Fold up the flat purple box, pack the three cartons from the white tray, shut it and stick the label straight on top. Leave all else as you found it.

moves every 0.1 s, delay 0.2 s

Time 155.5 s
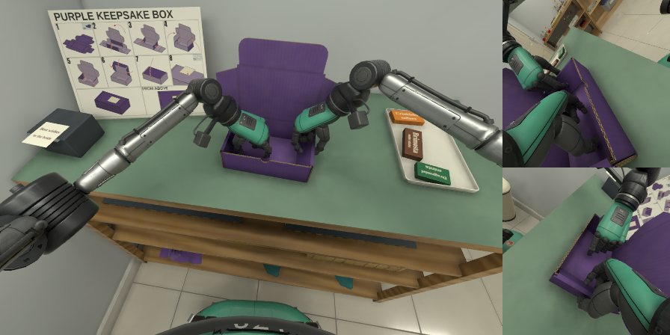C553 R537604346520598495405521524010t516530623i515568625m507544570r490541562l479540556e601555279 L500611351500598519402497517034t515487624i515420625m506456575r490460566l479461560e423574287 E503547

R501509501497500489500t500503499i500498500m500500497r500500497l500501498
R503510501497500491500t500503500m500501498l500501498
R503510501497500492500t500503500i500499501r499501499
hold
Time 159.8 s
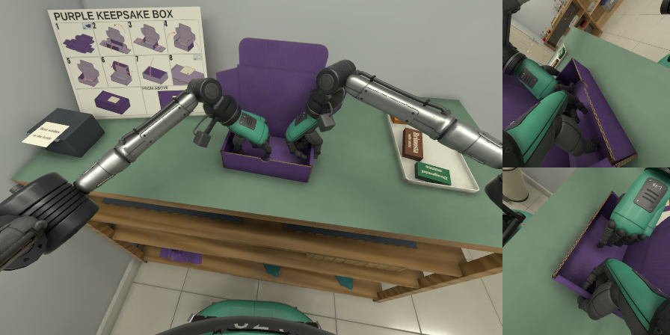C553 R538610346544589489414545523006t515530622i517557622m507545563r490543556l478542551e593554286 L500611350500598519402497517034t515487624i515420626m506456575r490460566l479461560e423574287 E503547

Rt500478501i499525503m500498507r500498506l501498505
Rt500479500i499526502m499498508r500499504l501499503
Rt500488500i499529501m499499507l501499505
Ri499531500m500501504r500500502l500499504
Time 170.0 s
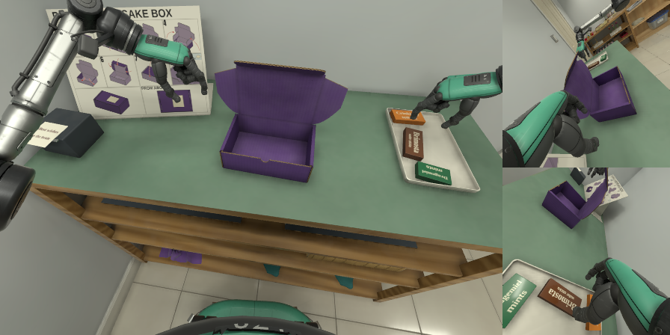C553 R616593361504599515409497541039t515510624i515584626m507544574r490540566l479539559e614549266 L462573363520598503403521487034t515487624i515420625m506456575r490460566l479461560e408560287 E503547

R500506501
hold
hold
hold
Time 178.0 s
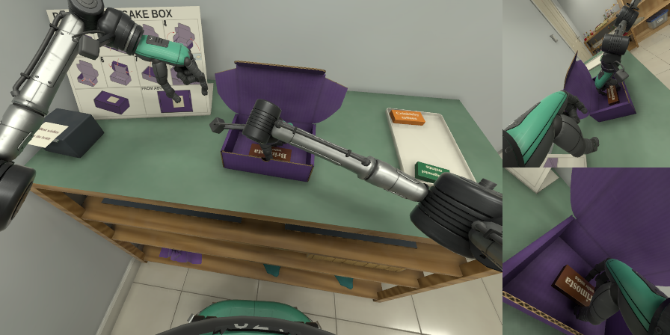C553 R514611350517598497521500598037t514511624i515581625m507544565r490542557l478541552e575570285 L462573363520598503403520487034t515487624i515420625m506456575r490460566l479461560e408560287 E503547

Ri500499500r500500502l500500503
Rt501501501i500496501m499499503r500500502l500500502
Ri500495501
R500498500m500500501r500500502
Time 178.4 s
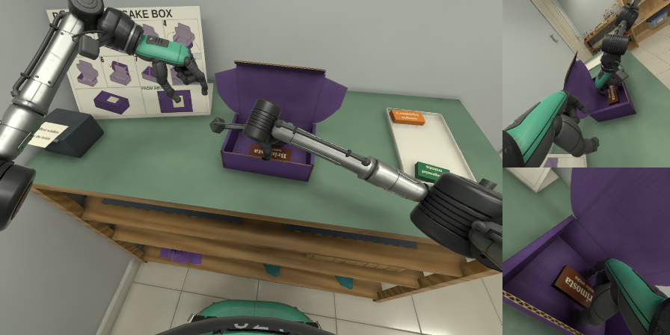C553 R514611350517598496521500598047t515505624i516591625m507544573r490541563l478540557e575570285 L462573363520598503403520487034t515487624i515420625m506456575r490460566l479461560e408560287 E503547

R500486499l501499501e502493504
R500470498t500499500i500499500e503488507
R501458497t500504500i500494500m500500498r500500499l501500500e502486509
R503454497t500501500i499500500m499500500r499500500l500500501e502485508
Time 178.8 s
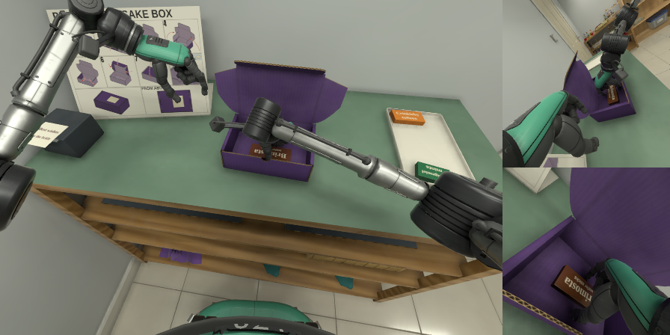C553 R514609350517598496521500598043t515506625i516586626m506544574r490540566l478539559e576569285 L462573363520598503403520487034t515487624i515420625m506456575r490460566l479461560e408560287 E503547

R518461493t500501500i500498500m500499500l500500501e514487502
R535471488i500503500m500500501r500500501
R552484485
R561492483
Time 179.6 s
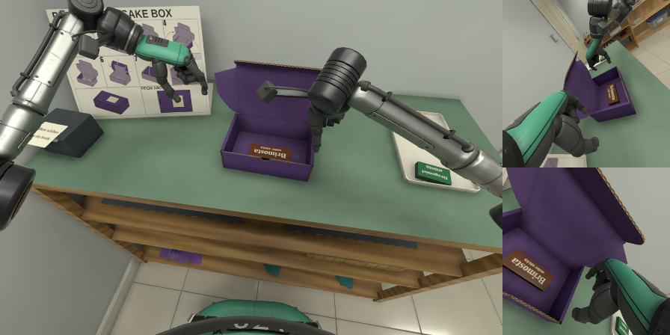C553 R541587342517599497521500598042t515508625i515586626m506544574r490540566l479539560e599562276 L462573363520598503403520487034t515487624i515420625m506456575r490460566l479461560e408560287 E503547

R561502522500499502500e525484472
R558503532500499503500
R556503537501498504500
R556504538502498504500
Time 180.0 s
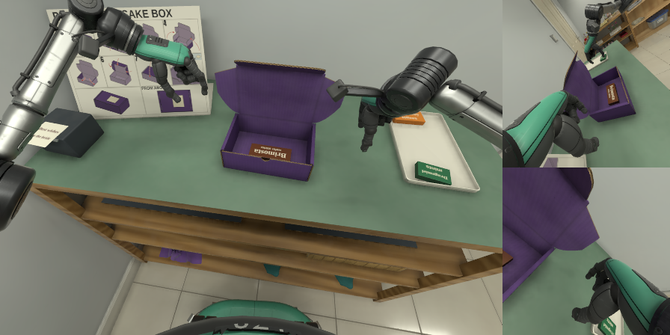C553 R568588345514599497520500598042t515508625i515586626m506544574r490540566l479539560e615555261 L462573363520598503403520487034t515487624i515420625m506456575r490460566l479461560e408560288 E503547

R556503538502499504500
R556503538501499504500
R556503538502498504500
R555504537502498503500
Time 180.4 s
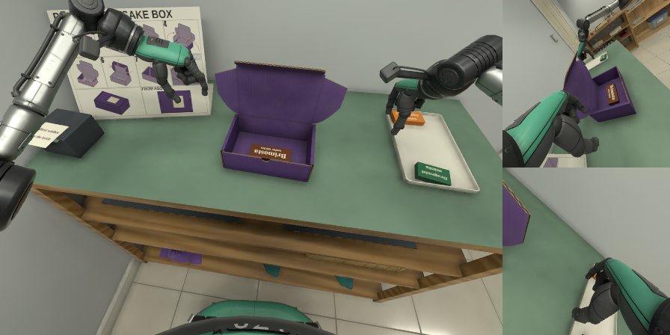C553 R592589361508600498518501598042t515508625i515586626m506544574r490540566l479539560e617553259 L462573363520598503403520487034t515487624i515420625m506456575r490460566l479461560e408560287 E503547

R550505536502499503500
R544507534501499503500
R533513530
R517521526501500500500
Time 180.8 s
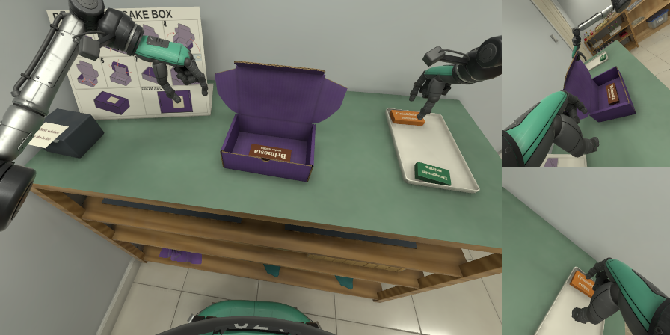C553 R615591377502600499515500599042t515508625i515586626m506544574r490540566l479539560e612552269 L462573363520598503403520487034t515487624i515420625m506456575r490460566l479461560e408560287 E503547

R505521518
R499511509
hold
R499500500
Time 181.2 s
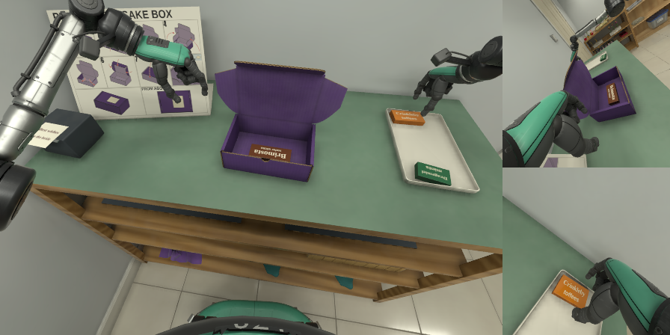C553 R625598387499600500515501599042t515508625i515586626m506544574r490540566l479539560e600549282 L462573363520598503403520487034t515487624i515420625m506456575r490460566l479461560e408560287 E503547

hold
hold
hold
hold
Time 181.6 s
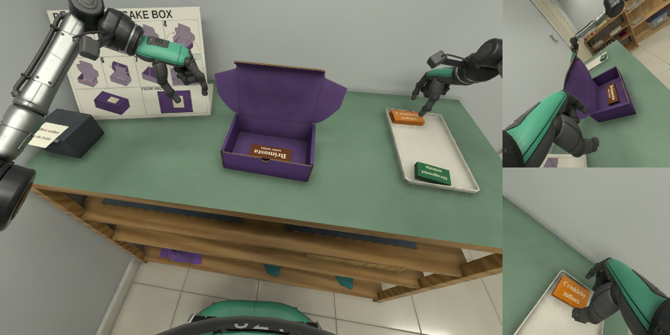C553 R624599388500600500515500599042t515508625i515586626m506544574r490540566l479539560e599549283 L462573363520598503403520487034t515487624i515420625m506456575r490460566l479461560e408560288 E503547

R499499500
hold
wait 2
R498513500500499500500
R497526500500498500500
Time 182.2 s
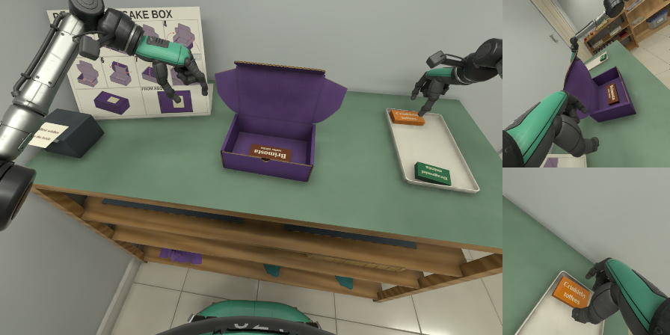C553 R624599388500600500515500599042t515508625i515586626m506544574r490540566l479539560e599549283 L462573363520598503403520487034t515487624i515420625m506456575r490460566l479461560e408560287 E503547

R498527499
R499518497
R499511494
R499505491
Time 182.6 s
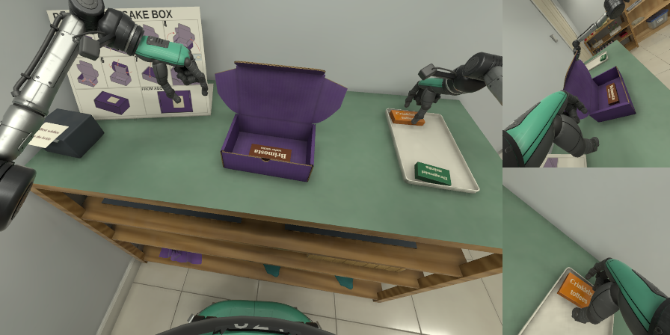C553 R623607388500600500513500599042t515508625i515586626m506544574r490540566l479539560e597551284 L462573363520598503403520487034t515487624i515420625m506456575r490460566l479461560e408560287 E503547

R499506489
R499507490
R499503494
hold
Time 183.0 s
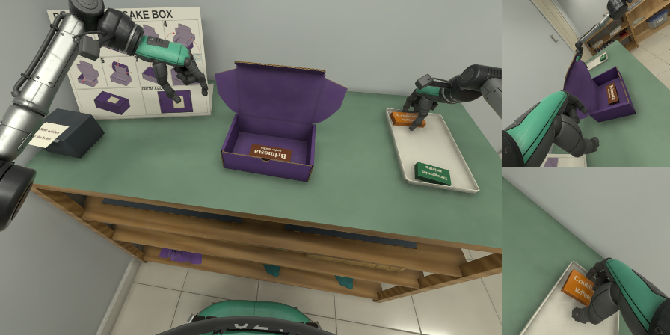C553 R623611385500600500513500599042t515508625i515587626m506544574r490540566l479539560e601555279 L462573363520598503403520487034t515487624i515420625m506456575r490460566l479461560e408560288 E503547

hold
hold
hold
hold
R501500500
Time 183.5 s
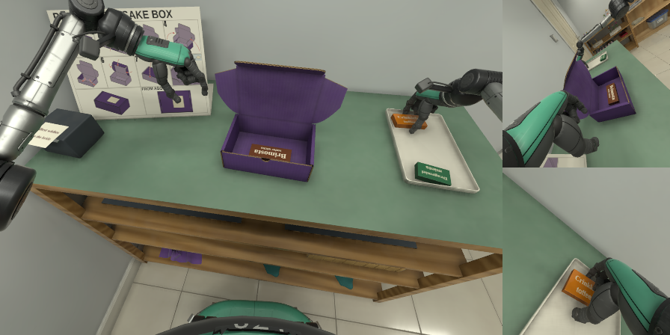C553 R623612383500600500513500599042t515508625i515586626m506544574r490540566l479539560e602556277 L462573363520598503403520487034t515487624i515420625m506456575r490460566l479461560e408560287 E503547

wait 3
Rt500502500i500496500
hold
Ri500496500
Rt500502500i500496500
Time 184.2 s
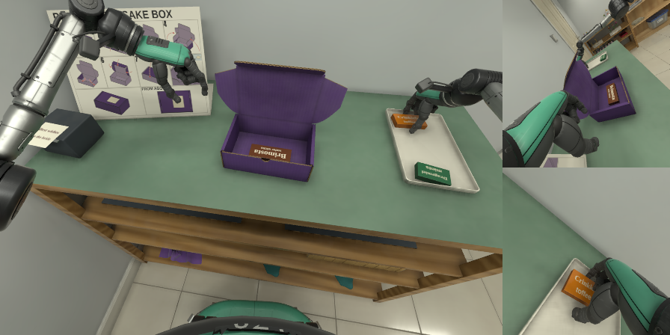C553 R623612383500600500513500599040t515509625i515584626m506544574r490540566l479539560e602556277 L462573363520598503403520487034t515487624i515420625m506456575r490460566l479461560e408560287 E503547

Ri500496500
Ri500495500
Rt500502500i500495500
Rt500503500i500494500
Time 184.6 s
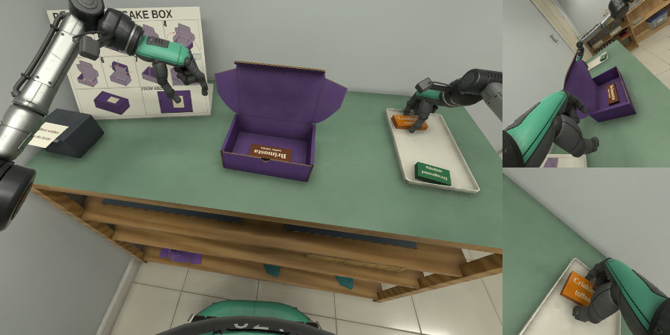C553 R623612383500600500513500599036t515511625i515579626m506544574r490540566l479539560e602556277 L462573363520598503403520487034t515487624i515420625m506456575r490460566l479461560e408560287 E503547

Ri500494500
Rt500499500i500499500
Rt500504499i500495499m500500499r500500499l500500499
Rt501509499i501491498m500500497r500500497l500500497
Rt501511499i501490498l501500497
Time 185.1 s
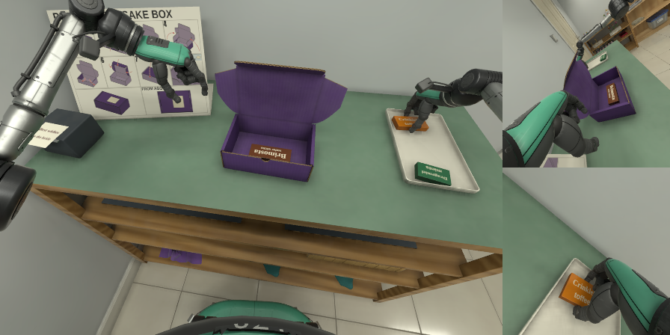C553 R623612383500600500513500599032t515511625i515574626m506544574r490540566l479539560e602556277 L462573363520598503403520487034t515487624i515420625m506456575r490460566l479461560e408560287 E503547

Rt500512499i501489498m500500497r500500497l501501497
Rm500500497r500500497l501501497
Rm500500497r500500497
Rm500500497r500500497l500500498
R500490500
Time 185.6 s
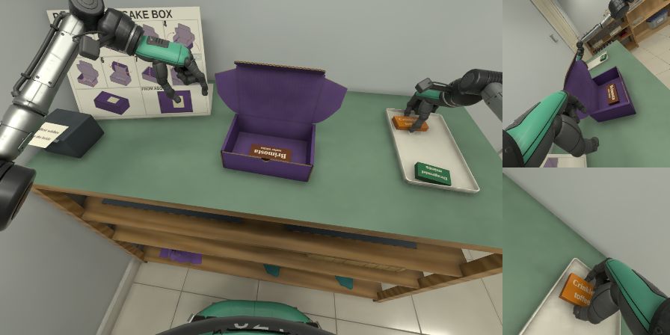C553 R623612383500600500513500599030t515513625i515573625m506544569r490540562l479540555e602556277 L462573363520598503403520487034t515487624i515420625m506456575r490460566l479461560e408560287 E503547

R500475499m500500497r500501497l500500498e510491496
R498462498
R494456495m500500497l500501498
R483459489m500501498r499501498
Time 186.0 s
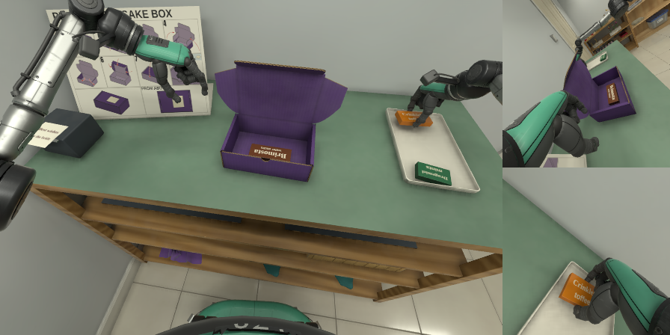C553 R623605383500600500513500599030t515513625i515573625m506544566r490541558l479540553e604554276 L462573363520598503403520487034t515487624i515420625m506456575r490460566l479461560e408560287 E503547

R466471477500501500500
R453484468
R446492463499501501500
R444497462499502501500
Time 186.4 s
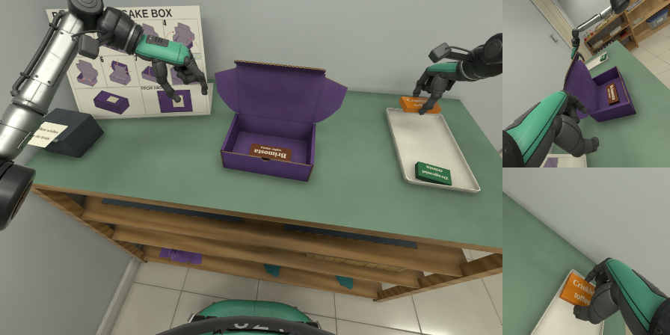C553 R613590376501600501514499599031t515513625i515573625m506545563r490542556l478541551e611552269 L462573363520598503403520487034t515487624i515420625m506456575r490460566l479461560e408560287 E503547

R443498462499502501500e511498480
R444498462499502501500e508497486
R444498462
R444499463499501501500
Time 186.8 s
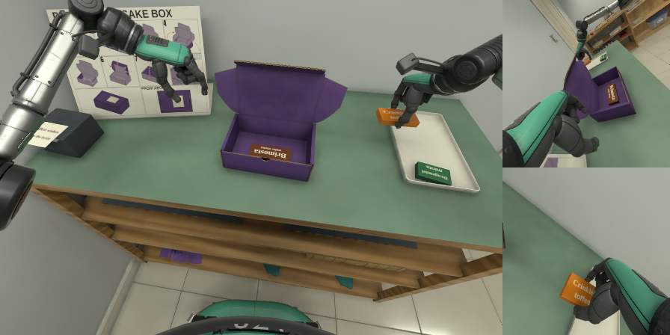C553 R590588360501600501517499599031t515513625i515573625m506545563r490542556l478541551e618552258 L462573363520598503403520487034t515487624i515420625m506456575r490460566l479461560e408560287 E503547

R444498464499502501500
R441498470
R439499481499501500500
R438500494499501500500e469518537
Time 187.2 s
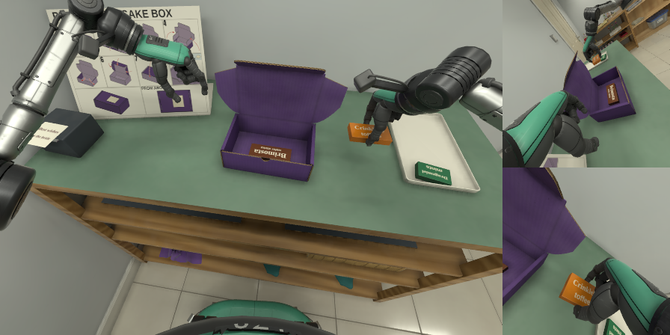C553 R566587345500600501520499598031t515513625i515573625m506545563r490542556l478541551e618554256 L462573363520598503403520487034t515487624i515420625m506456575r490460566l479461560e408560287 E503547

R438501506
R439500514
R440501516500500501500
R443503515500500501500
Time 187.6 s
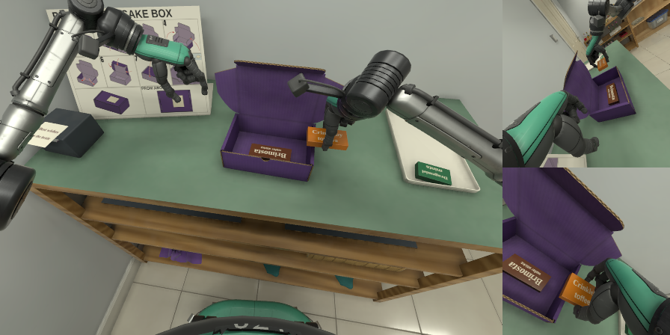C553 R540587343501600500521500598031t515513625i515573625m506545563r490542556l478541551e606561270 L462573363520598503403520487034t515487624i515420625m506456575r490460566l479461560e408560287 E503547

R447508513e457503526
R459517511
R477528507
R491534504
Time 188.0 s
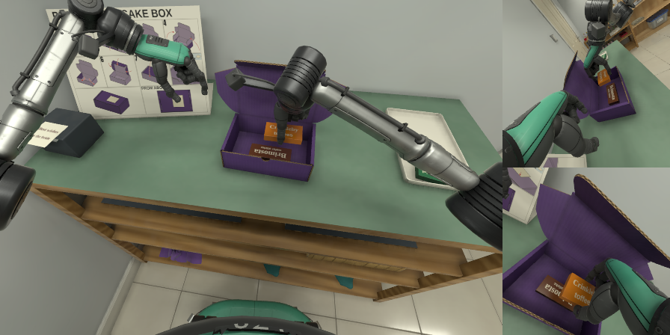C553 R516589349500600500521500598031t515513625i515573625m506545563r490542556l478541551e586564284 L463573363520598503403520487034t515487624i515420625m506456575r490460566l479461560e408560287 E503547

R498534502
R501527501
R501519499
R500510499
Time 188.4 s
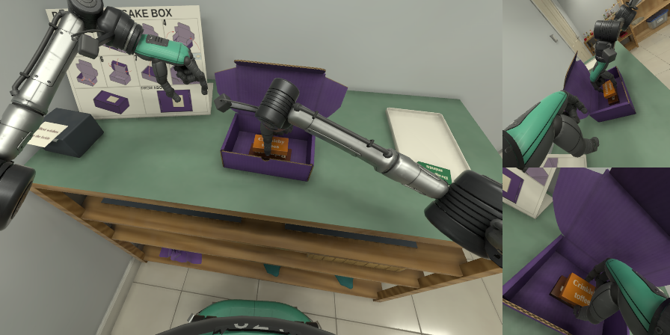C553 R511603351500600500521500598031t515513625i515573625m506545563r490542556l478541551e580569284 L462573363520598503403520487034t515487624i515420625m506456575r490460566l479461560e408560287 E503547

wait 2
R501500500t501508499i500492499m500500499r500501500l500501500
Rt500503500i500497500m500500499
Rt500499500i500501500m500500501r500499500l500499500
R500500500t500499500m500500501r500499500l500499500
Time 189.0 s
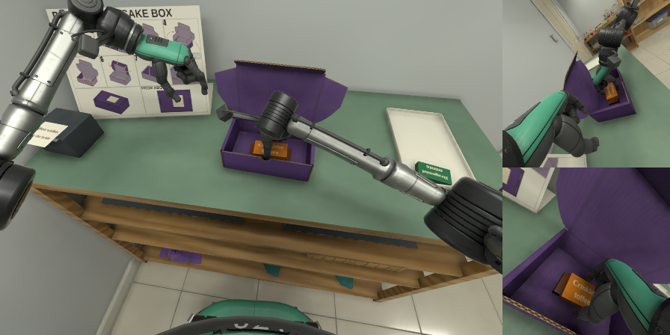C553 R512607351500600500521500598031t515513624i515573625m506545563r490542556l478541551e580571283 L462573363520598503403520487034t515487624i515420625m506456575r490460566l479461560e408560287 E503547

Rt500498500i500502500
Rt500498500i500502500
Rt500495500i500507500m500500501r500500501l501500501
Rt500491500i500513500m500499505r500500502l501498503
Rt500490500i500514500m500500506r500499506l501499505
Rt500495500m500500506r500499504
Rt500499500i500504500m500500505l500500502
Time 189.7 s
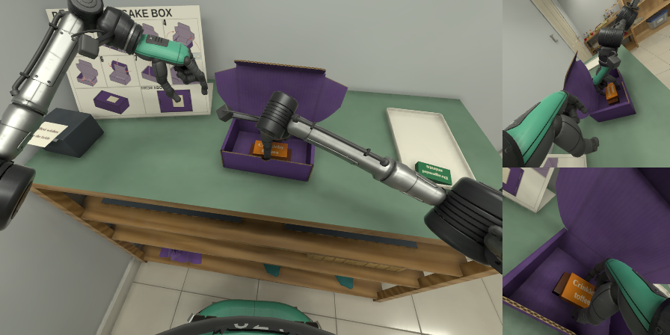C553 R512607351500600500521500598043t515506625i515582626m506544566r490541558l478540552e580571282 L462573363520598503403520487034t515487624i515420625m506456575r490460566l479461560e408560287 E503547

Rm500499504r500500502l500500502
Rt500501500
Rr500500502
Rr500500502l501500502
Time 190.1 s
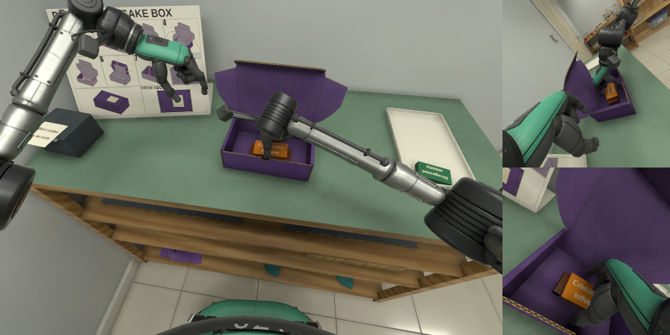C553 R512607351500600500521500598052t515501625i515592626m506543573r490540563l478539557e580571282 L462573363520598503403520487034t515487624i515420625m506456575r490460566l479461560e408560287 E503547

Rr500500502
R500497500r500500502
R500484499
R500469499e502488507
R504460497e504484508
R511459495e509485505
